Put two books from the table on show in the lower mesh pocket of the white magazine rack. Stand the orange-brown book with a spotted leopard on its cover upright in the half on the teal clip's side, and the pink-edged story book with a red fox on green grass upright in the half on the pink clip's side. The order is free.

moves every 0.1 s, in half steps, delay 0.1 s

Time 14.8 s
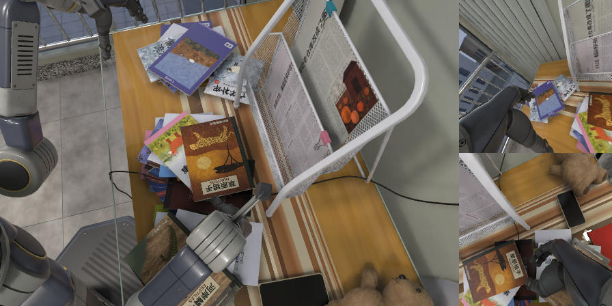C565 R491673298463561571553576462030t515524625i524569625m506569625r490540566l479539559e444667235 L442621375500600500448500415096t515512623i521394624m504394625r487393622l472396602e406624304

R494532508504530518500e463518537
R493532510504532518500e459520549
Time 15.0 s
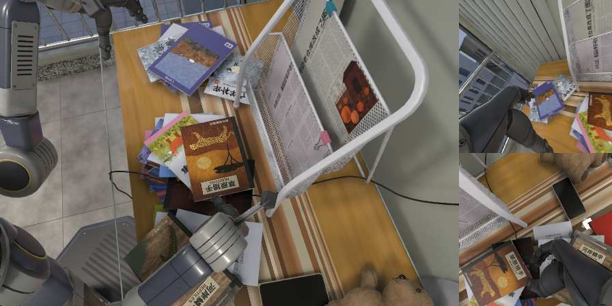C565 R491675299466558574545579459030t515524625i524569625m506569625r490540566l479539559e442668237 L443621375500600500448500415096t515512623i521394624m504394625r487393622l472396602e406624304

R492532511503532520500e461516550
R490532510501530518500e464510543
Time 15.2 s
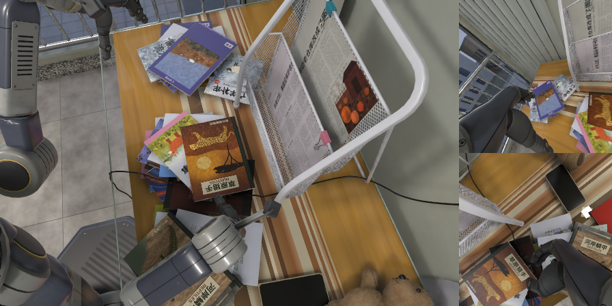C565 R491679300472554579534583455030t515524625i524569625m506569625r490540566l479539559e437670242 L443621375500600500448500415096t515512623i521394624m504394625r487393622l472396602e406624304

R491532508503528517500e468508531
R494526508502526514500e476504519
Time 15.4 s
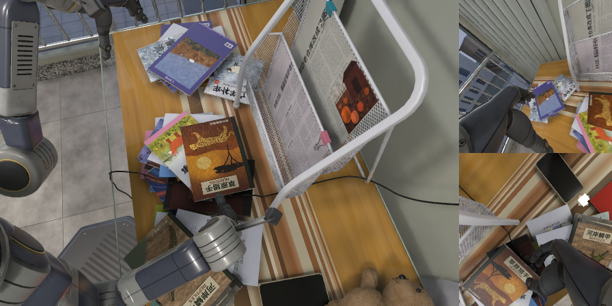C565 R490683302477551583522585453030t515524625i524569625m506569625r490540566l479539559e433671247 L442621375500600500448500415096t515512623i521394624m504394625r487393622l472396602e406624304

R494520508502522514500e482502514
R495514504501514508500
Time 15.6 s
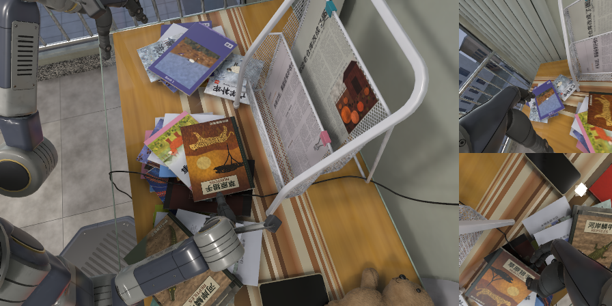C565 R490686303483549585512587452030t515524625i524569625m506569625r490540566l479539559e430672249 L442621375500600500448500415096t515512623i521394624m504394625r487393622l472396602e406624304

hold
hold
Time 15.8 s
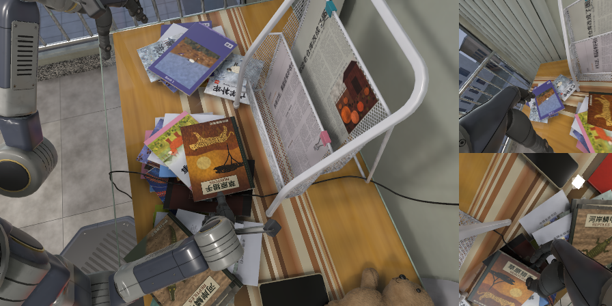C565 R490688304486548587506588452030t515524625i524569625m506569625r490540566l479539559e428672251 L443621375500600500448500415096t515512623i521394624m504394625r487393622l472396602e406624304

hold
hold
hold
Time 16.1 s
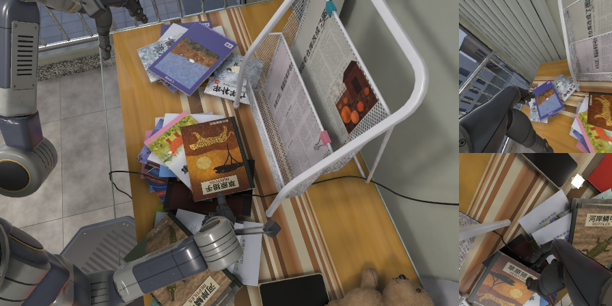C565 R490688304486548587505588452030t515524625i524569625m506569625r490540566l479539559e428672251 L443621375500600500448500415096t515512623i521394624m504394625r487393622l472396602e406624304

R496496499
hold
hold
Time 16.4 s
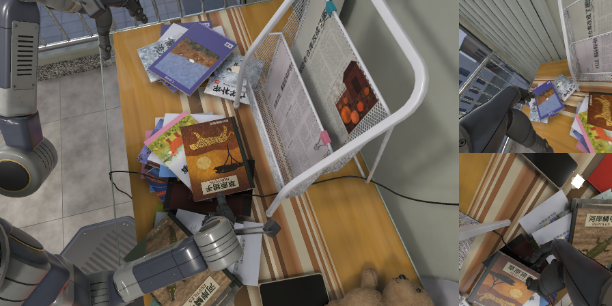C565 R490688304486548587506588452030t515524625i524569625m506569625r490540566l479539559e428672251 L443621375500600500448500415096t515512623i521394624m504394625r487393622l472396602e406624304

R497500500
R497510508
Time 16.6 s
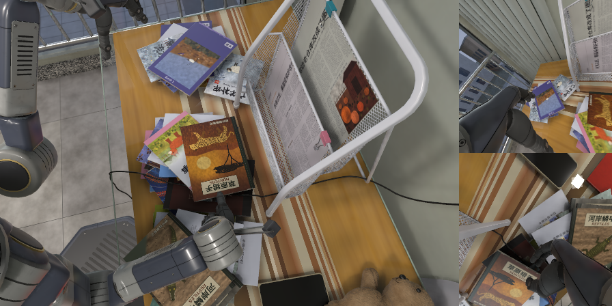C565 R490688304486548587506588452030t515524625i524569625m506569625r490540566l479539559e428672251 L443621375500600500448500415096t515512623i521394624m504394625r487393622l472396602e406624304

R495520514
R496526519
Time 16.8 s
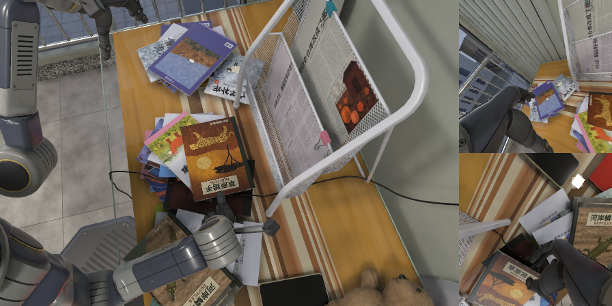C565 R490689305486548587506588452030t515524625i524569625m506569625r490540566l479539559e427672251 L443621375500600500448500415096t515512623i521394624m504394625r487393622l472396602e406624304

R495528524
R494520525
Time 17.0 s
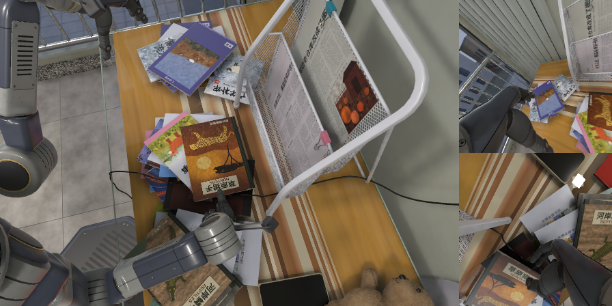C565 R489693308486548587506588452030t515524625i524569625m506569625r490540566l479539559e426672252 L443621375500600500448500415096t515512623i521394624m504394625r487393622l472396602e406624304

R493510527500500500500
R493504530
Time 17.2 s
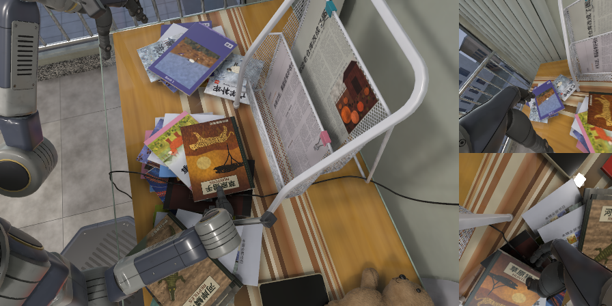C565 R489694310486548587506588452030t515524625i524569625m506569625r490540566l479539559e425672252 L443621375500600500448500415096t515512623i521394624m504394625r487393622l472396602e406624304

R493500530
R494498525
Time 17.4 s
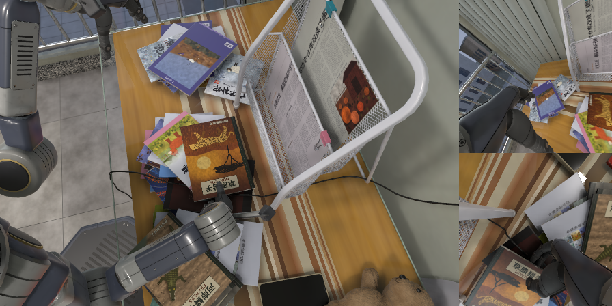C565 R488695314486548586505588452030t515524625i524569625m506569625r490540566l479539559e426672252 L443621375500600500448500415096t515512623i521394624m504394625r487393622l472396602e406624304

R493500520
R495500511
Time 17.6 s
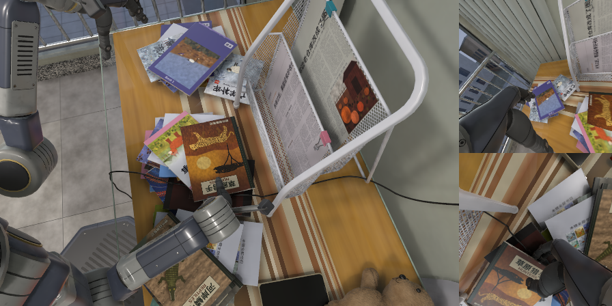C565 R488695317486548586505588452030t515524625i524569625m506569625r490540566l479539559e428672251 L443621375500600500448500415096t515512623i521394624m504394625r487393622l472396602e406624304

R498498503
hold
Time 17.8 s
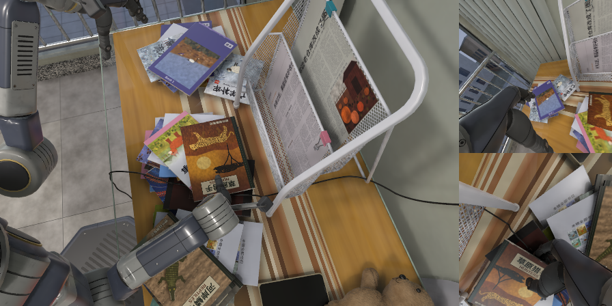C565 R488695317486548586505588452030t515524625i524569625m506569625r490540566l479539559e428672251 L443621375500600500448500415096t515512623i521394624m504394625r487393622l472396602e406624304

Rt500506500i500497500m500496500
Rt500507500i500496500
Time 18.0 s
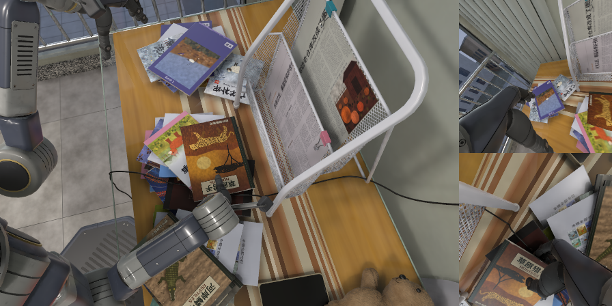C565 R488695317486548587505588452029t515524625i524569625m506569625r490540566l479539559e428672251 L443621375500600500448500415096t515512623i521394624m504394625r487393622l472396602e406624304

Ri500496500m500495500
Rt500505500i500496500m500495500
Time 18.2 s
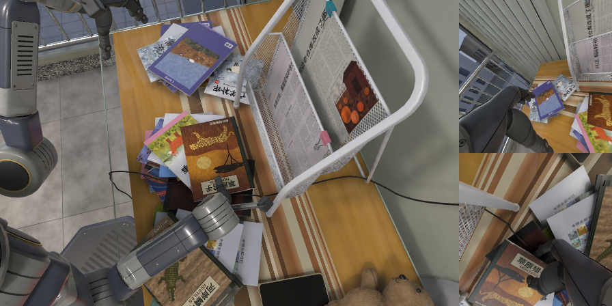C565 R488695317486548587505588452021t515530625i524566625m506565625r490540566l479539559e428672251 L443621375500600500448500415096t515512623i521394624m504394625r487393622l472396602e406624304

Rt500505500i500496500m500495500
Rt500505500i500496500m501500500
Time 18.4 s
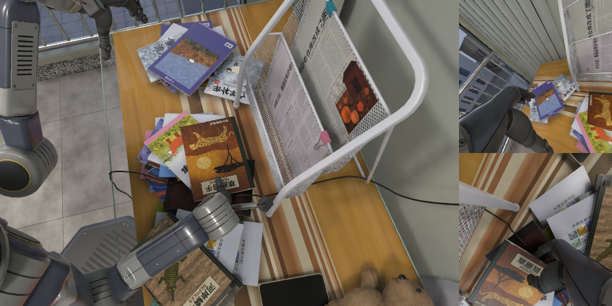C565 R488695317486548587505588452017t515532625i524564625m506563625r490540566l479539559e428672251 L443621375500600500448500415096t515512623i521394624m504394625r487393622l472396602e406624304

Rt500506500i500495500m500501500
Rt500505500i500495500m500502500
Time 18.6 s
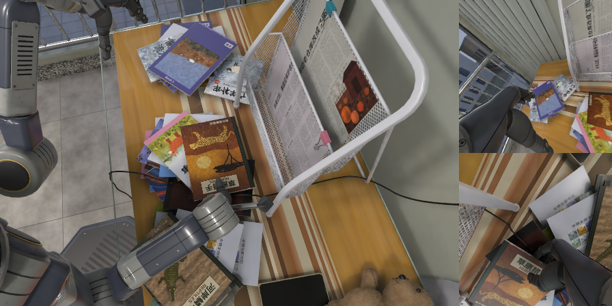C565 R488695317486548587505588452011t515536625i524561626m506563625r490540566l479539559e428672251 L443621375500600500448500415096t515512623i521394624m504394625r487393622l472396602e406624304

Rt500505500i499500500
Rt500504500i499499500m500499500
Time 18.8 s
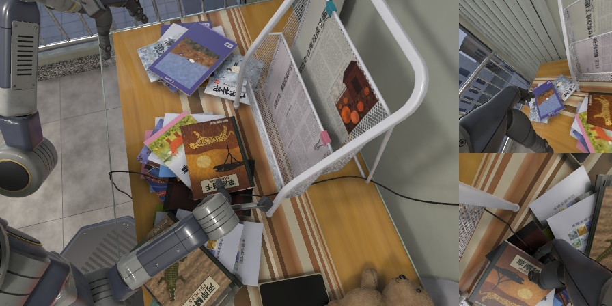C565 R488695317486548587505588452008t515538625i524559626m506564625r490540566l479539559e428672251 L443621375500600500448500415096t515512623i521394624m504394625r487393622l472396602e406624304

Rt501508496i499495498m500495498r500500499l500500499
Rt502519491i498488496m500490496r500500497l500500498
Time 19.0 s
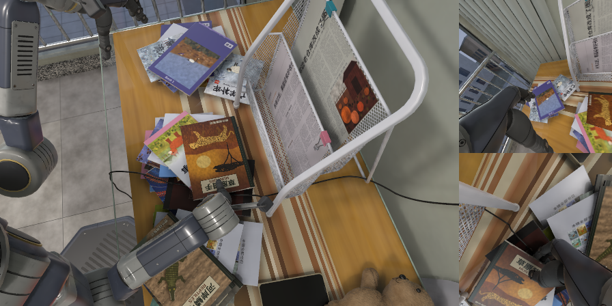C565 R488695317486548587505588452006t515541625i524561626m506563625r490540566l479539559e428672251 L443621375500600500448500415096t515512623i521394624m504394625r487393622l472396602e406624304

Rt504528484i497483493m499486493l501500497
Rt504528485i497482493m499487494r500500497
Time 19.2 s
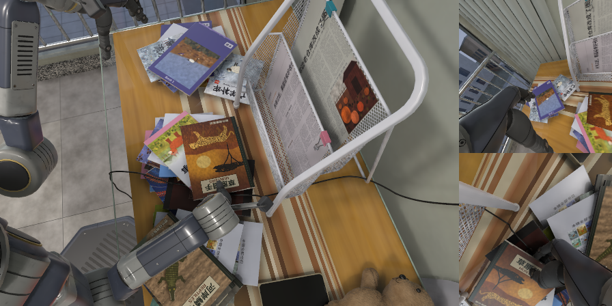C565 R488695317486548587505588452000t515544623i523559625m506560624r490540564l478539558e428672251 L443621375500600500448500415096t515512623i521394624m504394625r487393622l472396602e406624304

Rr500500497l501501497
Rt504526486
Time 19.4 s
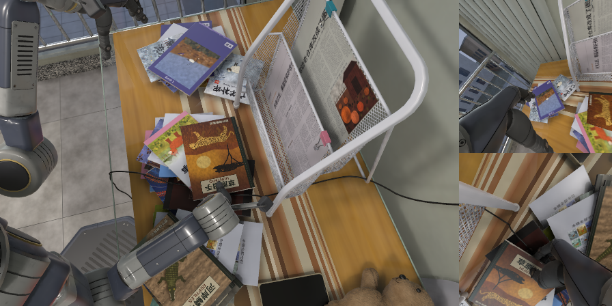C565 R488695317486548587505588452000t515545622i524558625m506559624r490540563l479539556e428672251 L443621375500600500448500415096t515512623i521394624m504394625r487393622l472396602e406624304

Rr500500497l500501498
Rr500501497l500500498
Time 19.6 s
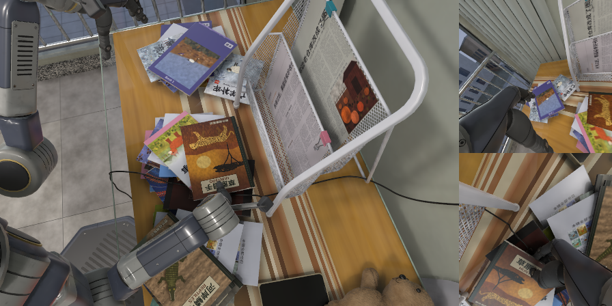C565 R488695317486548587505588452000t515545623i524558625m506559624r490540560l479540554e428672251 L443621375500600500448500415096t515512623i521394624m504394625r487393622l472396602e406624304

hold
R497494500500498500500r500501497l500501498
R496474505498492496500
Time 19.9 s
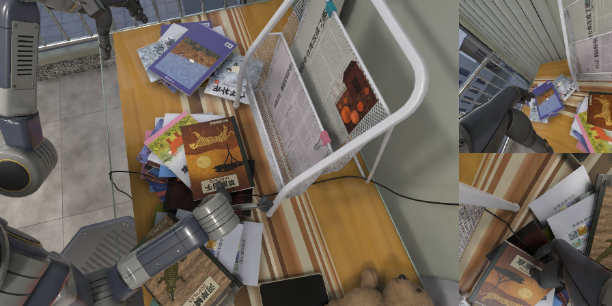C565 R488695317486548587505588452000t515545623i524558625m506559624r490540559l479540553e428672251 L443621375500600500448500415096t515512623i521394624m504394625r487393622l472396602e406624304

R496452512494488491500
R494430518492482487500r500501499l500501499
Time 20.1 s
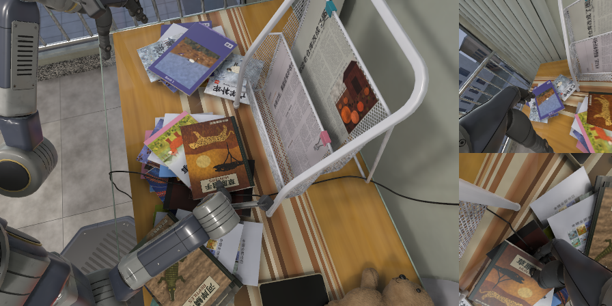C565 R488693318484548586507587452000t515545622i524558625m506559624r490541557l478541552e430672250 L443621375500600500448500415096t515512623i521394624m504394625r487393622l472396602e406624304

R495416521492478484500
R495408524490476483500e612470486
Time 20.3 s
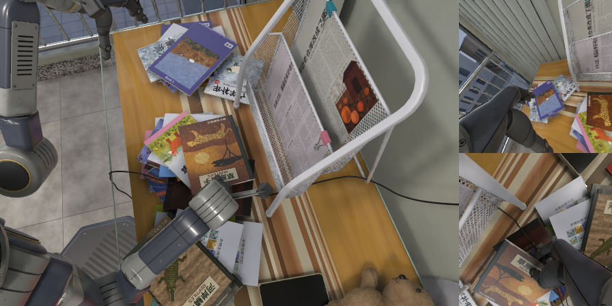C565 R487683320480553582517585450000t516544623i524558625m506558624r490541557l478542552e443670248 L443621375500600500448500415096t515512623i521394624m504394625r487393622l472396602e406624304

R498406526490474480500i496483492r499502499e622456496
R504406528490472480500e632436500
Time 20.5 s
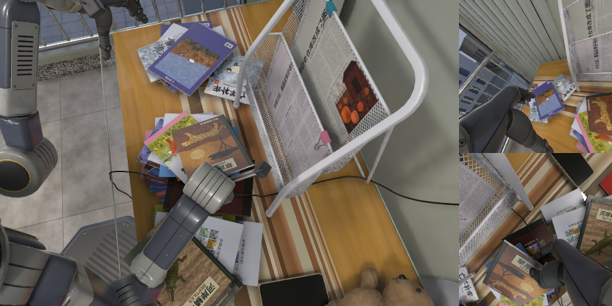C565 R487676322478557579525582448000t516544623i524558625m506557623r490542556l478542551e450668247 L443621375500600500448500415096t515512623i521394624m504394625r487393622l472396602e406624304

R509408529491472481500e636414501
R516414529491472481500e629396500
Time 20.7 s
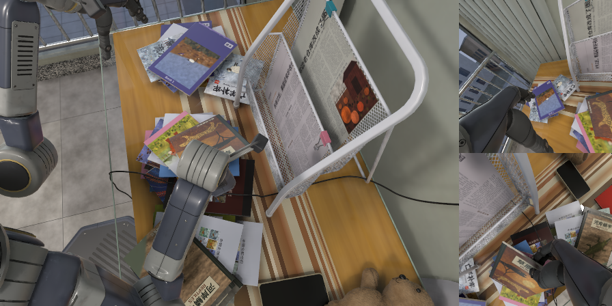C565 R488663326473563573539576448000t515544623i523557625m506557623r490543556l478542551e472656247 L443621375500600500448500415096t515512623i521394624m504394625r487393622l472396602e406624304

R520416530490472480500e617380506 L496498499
R524416532490470480500e598368512
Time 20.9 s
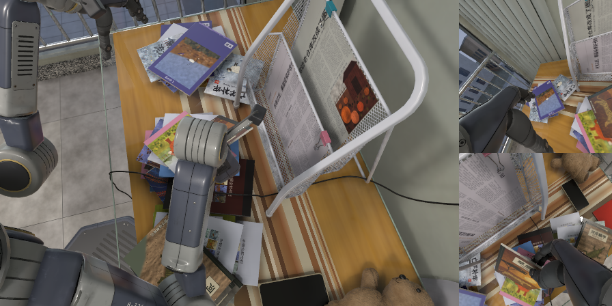C565 R489657328471567569547572449000t515543623i523557624m506557623r489543556l478542551e479650247 L443621375500600500448500415096t515512623i521394624m504394625r487393622l472396602e406624304

R524416532490470480500t504529484i498485494m500491496e578362515
R524416532491472478500e561358515
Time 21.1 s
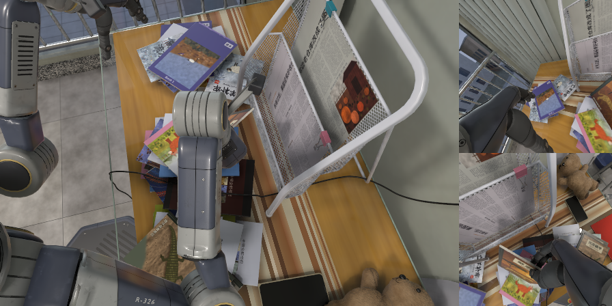C565 R493646333469574560561564453000t515543623i523556624m506557623r489543556l478542551e494627250 L443621375500600500448500415096t515512623i521394624m504394625r487393622l472396602e406624304

R524416532491472478500e543356519
R524416532490472480500e526358519
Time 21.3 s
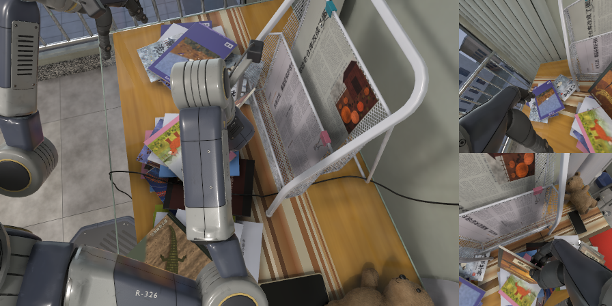C565 R495639335469577555568559456000t515543623i524556624m506557623r489543556l478542551e497619251 L442621375500600500448500415096t515512623i521394624m504394625r487393622l472396602e406624304

R524420535490472480500e511368523 Le500498503
R527432535491472478500e500402527
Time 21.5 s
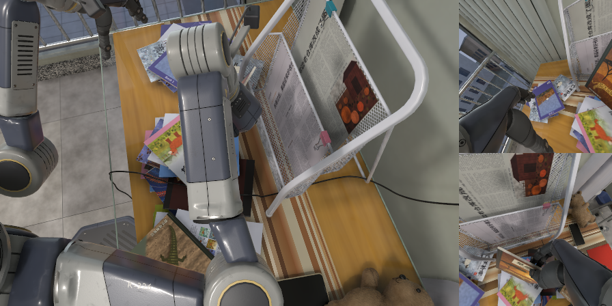C565 R498628340470583546579549463000t515543623i524556624m506557623r489543556l478542551e501596254 L442621375500600500448500415096t515512623i521394624m504394625r487393622l472396602e406624304

R527444535491472478500e496440536
R528462536488472479500e495464541
